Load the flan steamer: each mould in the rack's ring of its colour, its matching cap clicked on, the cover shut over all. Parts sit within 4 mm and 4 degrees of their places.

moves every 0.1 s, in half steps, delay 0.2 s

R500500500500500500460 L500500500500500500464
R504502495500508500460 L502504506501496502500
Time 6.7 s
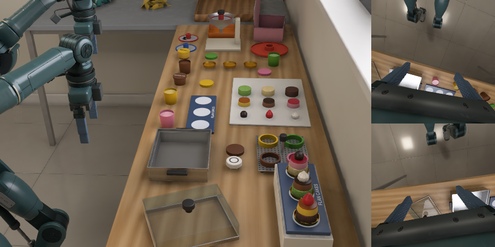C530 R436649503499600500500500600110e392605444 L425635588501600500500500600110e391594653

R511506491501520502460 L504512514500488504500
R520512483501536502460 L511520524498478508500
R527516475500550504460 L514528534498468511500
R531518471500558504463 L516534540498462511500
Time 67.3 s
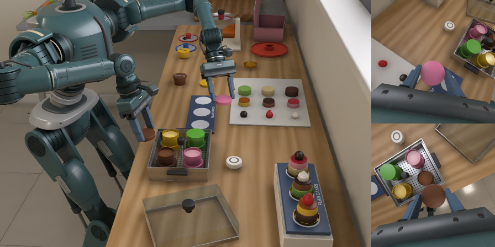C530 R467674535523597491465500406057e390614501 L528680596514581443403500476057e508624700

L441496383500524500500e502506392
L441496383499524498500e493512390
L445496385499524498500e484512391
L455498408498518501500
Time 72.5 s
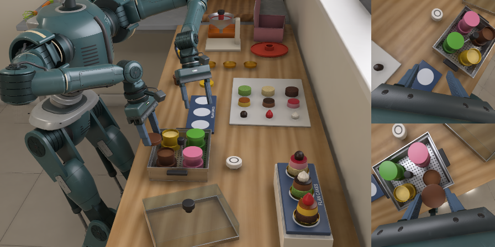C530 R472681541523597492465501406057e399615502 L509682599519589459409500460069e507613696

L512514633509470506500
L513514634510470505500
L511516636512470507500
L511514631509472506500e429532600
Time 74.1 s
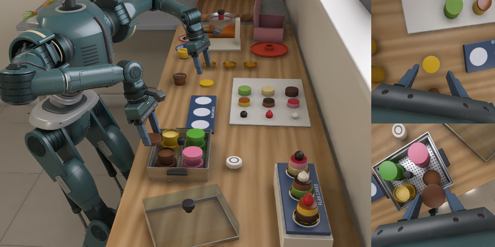C530 R472681540523597492465500406057e399615502 L516690684522597488453500412069e462635753

R534520486495500489500 L510554501
R538522485495500484500e514506503 L510560501
R528524489495500489500 L506552498
R516522492497500492500 L505538497
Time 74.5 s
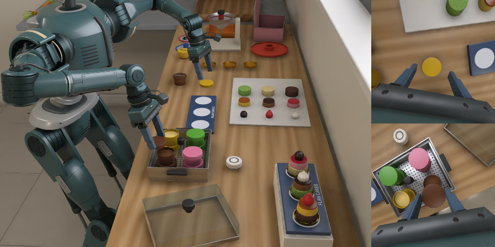C530 R477684538529595489465500406057e401617503 L517699684522597489453500412078e464634752

R508516495 L502522499
R507508496500500500500
R506504498
R506502498500500504500
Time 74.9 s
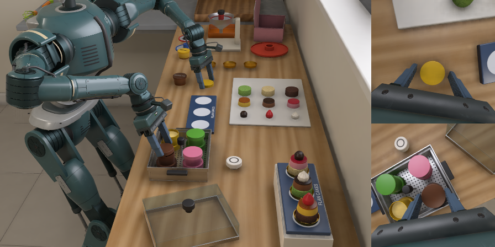C530 R481689537534593488465500406057e403618503 L518706684522597489453500412078e466634751

R504502500505500511500
R503504501506500517500
R498508501504500514500
R497514502503500508500
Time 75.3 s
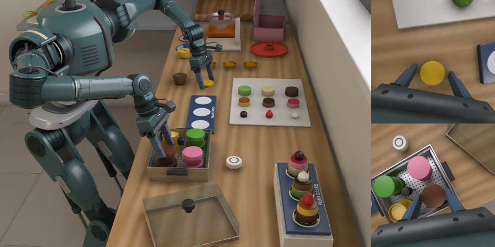C530 R482689536528595490465500406057e406618504 L518706684522597489453500412078e466634751

R494524502502500506500
R493534500503500508500
R492536498
hold
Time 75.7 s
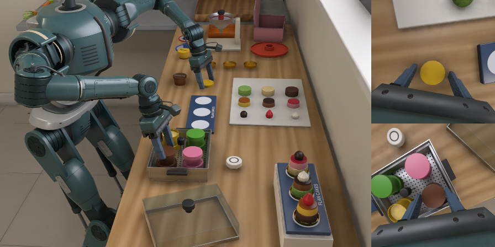C530 R482690536523597491465500406057e407618504 L518706684522597488453500412078e466634751

R496518500499500503500
R498506501500500500500
R498504501
hold
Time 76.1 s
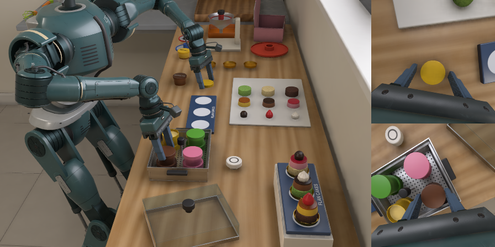C530 R482691537522597491465500406057e408618504 L518706684522597489453500412078e466634751

R498504501500500500500
hold
R500500500
hold
hold
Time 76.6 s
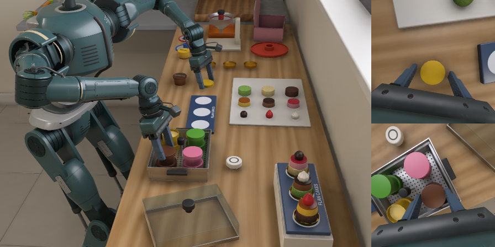C530 R481691537523597492465500406057e407619504 L518706684522597489453500412078e466634751

hold
R502500499500500500512 L502502499500500500460
L502502499500500500460
L502502499500500500460
L501502502500500500460
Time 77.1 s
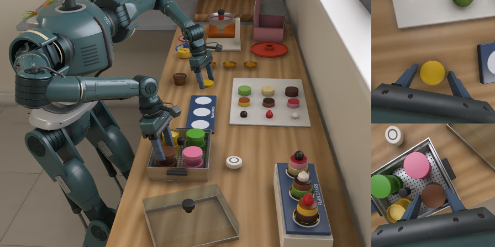C530 R481691536522597492465500406064e407619504 L518706684522597489453500412070e466634751

L501502502500500500490
L500502500500500500490
L500500500500500500490
R500488500 L499478498
R500472500 L498452494
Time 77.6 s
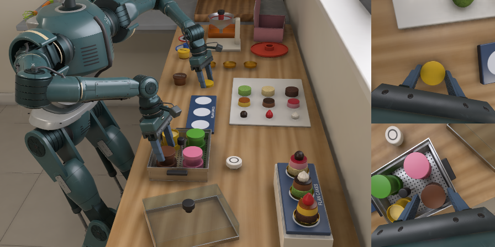C530 R481691536522597492465500406069e407619504 L518706684522597489453500412057e466634751

R502454489499502498500 L489436472
R506446472498506497500 L479436442
R512450452498512494500 L471450419
R514464434498516494500 L467468405
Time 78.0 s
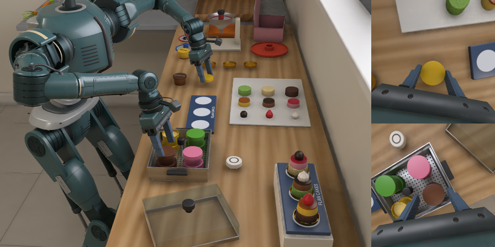C530 R482684535523597491464500407069e405616504 L517695680522597489453500411057e469632749

R518478424496516493500 L464484400e586458437
R518488421496516493500 L463490398e588454422
R518494421496516493500 L464490400e583458411
R517498420496514493500 L464490400e576462396
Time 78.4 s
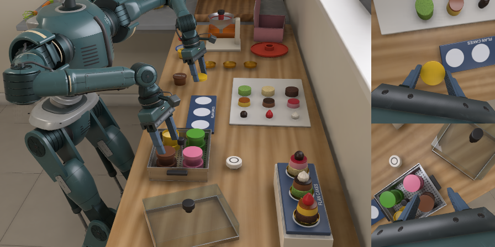C530 R485677522526596487455500411069e401615503 L510689661522597489453501412057e483626740

R517500420496514493500 L465492401e566468388
R518498421496516493500 L464492400e556470383
R518496421494516494500 L464492400
R518498421493516493500 L464492400
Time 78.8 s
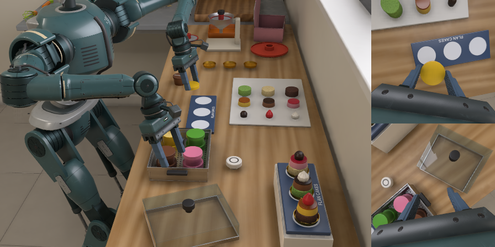C530 R489676503529594480443500418069e400617502 L501687636522597489453501411057e503615711

R518498421495516492500 L463490398
R518498424496514493500e515500505 L464490400e511486381
R515498435495512496500 L464490397e501486383
R510498453495510496500 L465490399e492492388
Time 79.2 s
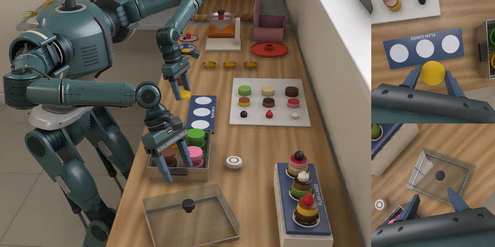C530 R493676485531591473434500425069e403618503 L493685614522597489454500411057e508612684

R504498473 L464490400e484500391
L464492400e477502394
L464492400e470502402
R501500502 L464490400
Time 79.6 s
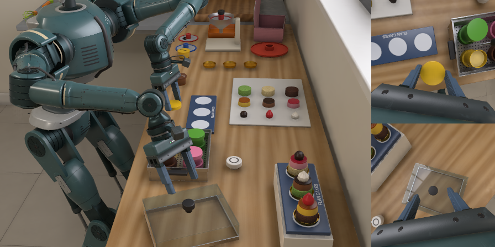C530 R495676477531590469430500429069e404618503 L486683594522597489454500411057e506611665

L470492412
L476494430
R500500500 L486496459
hold
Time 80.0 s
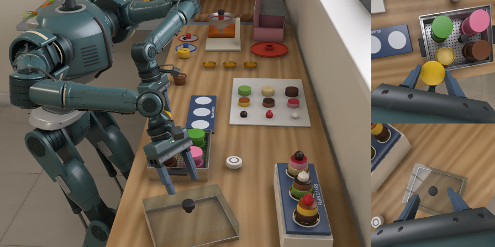C530 R495676476531590469430500429069e404618503 L479681573522597489453500411057e499612645

L500500500
hold
R500502500500500500485
R504516500 L508506495500500496500
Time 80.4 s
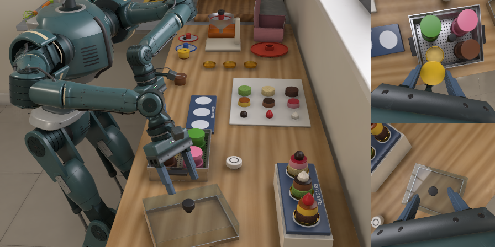C530 R495675477531590469430500429069e404618503 L477680567522597488453500412057e496613640

R508534497 L520512490497500492500
R509552496 L531520485493500490500
R511560495 L536524482491500487500
R510556493 L531524485492500488500
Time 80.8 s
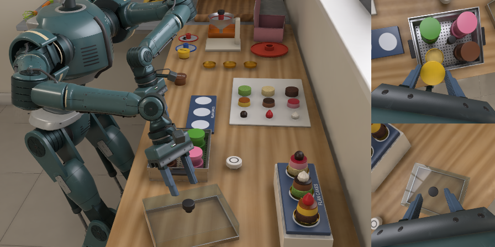C530 R496679476531590469430500429054e405620503 L479682566525596488453501412057e496613639

R508544495 L518522491
R505524497 L508516495499500498500
R502510499 L507510496
L505504497
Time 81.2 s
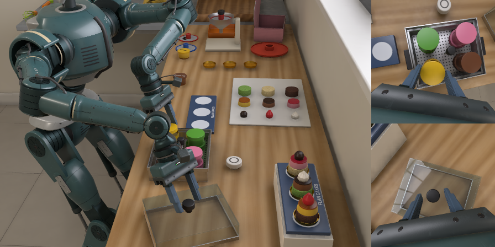C530 R498692475531590469430500429054e409625504 L485687563531593483453500412057e496616638

L505502497502500503500
L503502498505500508500
L502504499508500516500
L498508501507500515500
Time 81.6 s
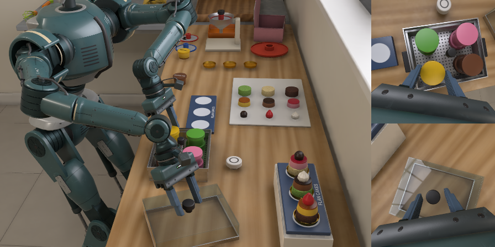C530 R498692475531590469430500429054e409625504 L486688562531594484453500412057e496617638

L496512500505500508500
L497520502
L498530504504500502500
L499532506505500504500
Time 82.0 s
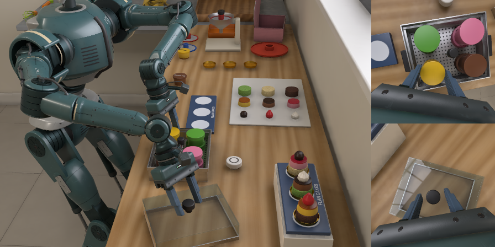C530 R498692475531590469430500429054e409625504 L486690562522597489453500412057e497619638

hold
L498520504501500502500
L498508501500500500500
L497504499
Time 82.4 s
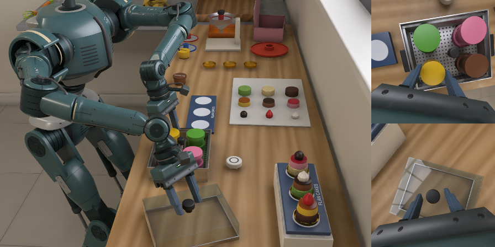C530 R498692475531590469430500429054e409625504 L486691562522597489454500411057e497620638

hold
hold
hold
L500500500
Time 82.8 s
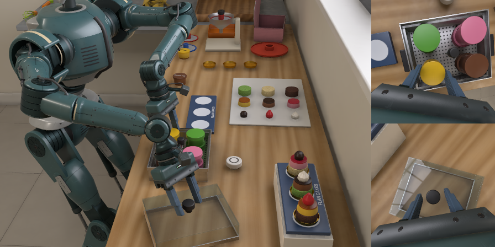C530 R498692475531590469430500429054e409625504 L486691562522597489454500411057e496620638

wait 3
R500500500500500500460 L500500500500500500512
R500500500500500500460
R500500500500500500460
R500500500500500500460
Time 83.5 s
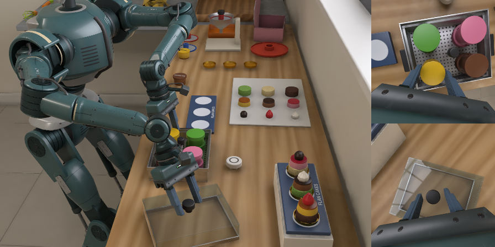C530 R498692475531590469430500429049e409625504 L486691562521597489454500411060e496620638

hold
hold
hold
R500484500 L500492500
R500458500 L500478500
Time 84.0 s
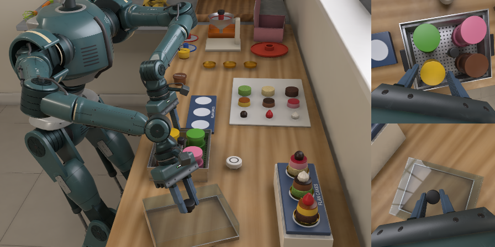C530 R498692475531590469430500429031e409625504 L486691562521597489454500411069e496620638

R500422507500488500500 L502460511499500498500
R500396522500470500500 L507446526
R499394550500456500500 L515452550
R498412582500452500500 L524470570
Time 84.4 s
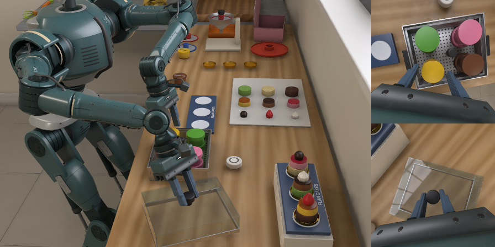C530 R498684475532590470432500426031e408622503 L486686563522597489454500411069e497617639

R497438606499452498500 L527488583
R494462620499450498500e477484498 L528500587
R493482626500450500500e488488500 L526510585
R493490629501452502500e498494501 L528512584
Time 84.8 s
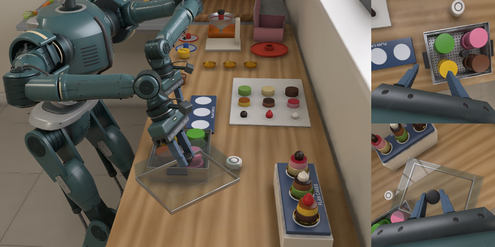C530 R498664495541590485466500406031e400616502 L492679580522597488454500411069e504612658

R492494631501452502500e507492503 L529512586
R491494634500450500500 L529512586
R492498631500450500500 L527512583
R491506627501450502500 L524510577
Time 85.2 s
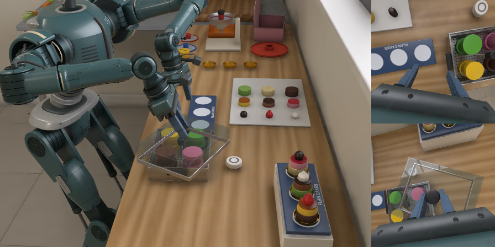C530 R496661519544590499499500400031e400614503 L497681596522597488453500411069e508612672

R492520603503458501500 L520508564
R493532566502468499500 L516508547
R495530532500482500500 L509504525
R499514510500492500500 L504502509
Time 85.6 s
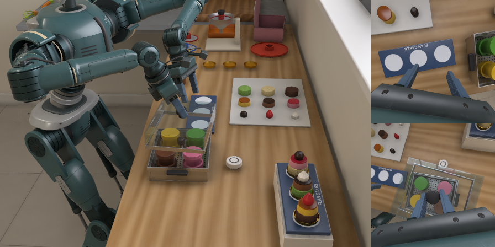C530 R494664548540590516537500407031e406615504 L503683614522597488454500411069e508615692

R500502500
hold
hold
R496506498
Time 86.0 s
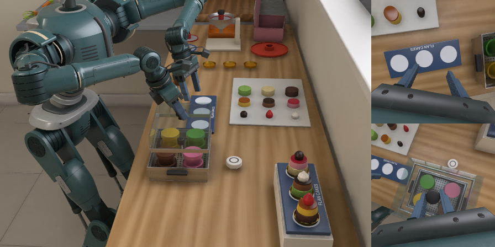C530 R494667550539590519543500410031e407616504 L504684616522597489454500411069e508615694

R493520497499502503500
R492534495499502506500
R495540496e506506501
R497538499
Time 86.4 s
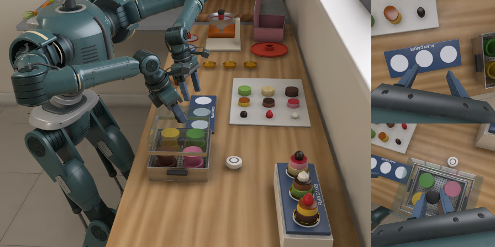C530 R493670549538591518542500409031e406617504 L504684616522597489454500411069e508615694

R498526501
R501514502
R505506504
R505504504
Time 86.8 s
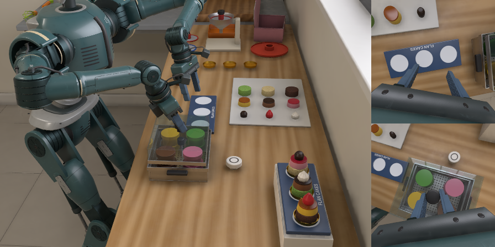C530 R493678549537591518542500409031e407619504 L504684616522597489454500411069e508615694

R500506500502500496500
R495508496503500493500
R495510496502500496500
R497508499
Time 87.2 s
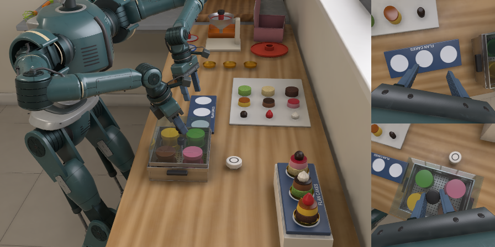C530 R493679550539590519542501409031e408620504 L504684616522597489454500411069e508615694

hold
hold
R500500500500500500514
R500502500
hold
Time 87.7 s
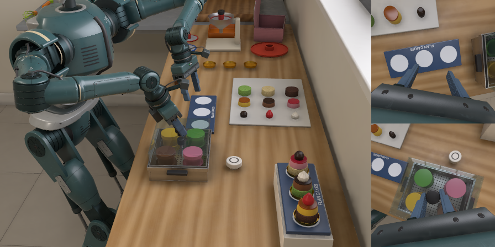C530 R493681549540590519542501409031e406621503 L504684616522597489454500411069e508615694

hold
hold
R498488501
R497470499
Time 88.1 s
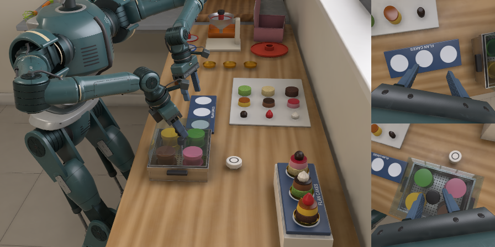C530 R493681549540590519542501409045e406621503 L504684616522597489454500411069e508615694

R490452492
R475438483
R463434476
R457436471
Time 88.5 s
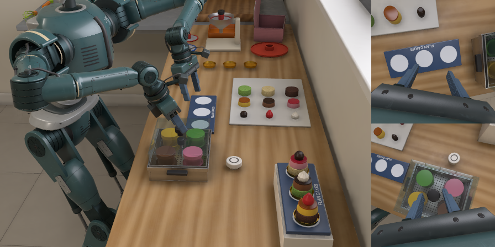C530 R491673548540590519542501409045e402619502 L504684616522597489454500411069e508615694

R461446473
R468462480
R480478487
hold
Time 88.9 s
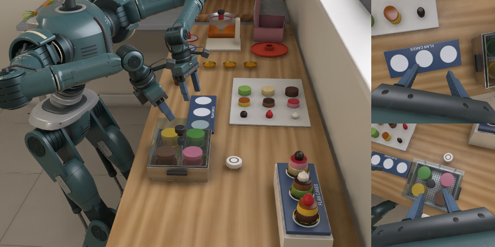C530 R483661543540590519542500409045e394617501 L504684616522597489454500411069e508615694

R499498498
hold
hold
hold
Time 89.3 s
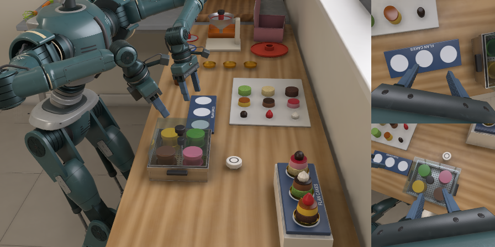C530 R481659541540590519542501409045e391617501 L504684616522597489454500411069e508615694

hold
hold
hold
hold
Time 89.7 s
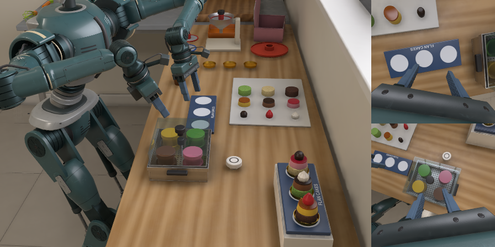C530 R481658541540590519542501409045e391617501 L504684616522597489454500411069e508615694

hold
hold
hold
hold
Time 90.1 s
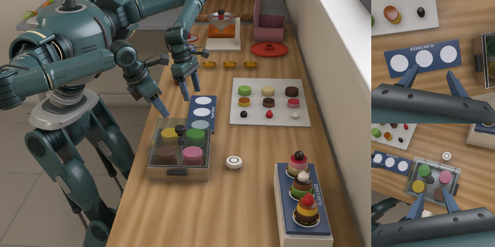C530 R481658541540590519542501409045e391617501 L504684616522597489454500411069e508615694

done
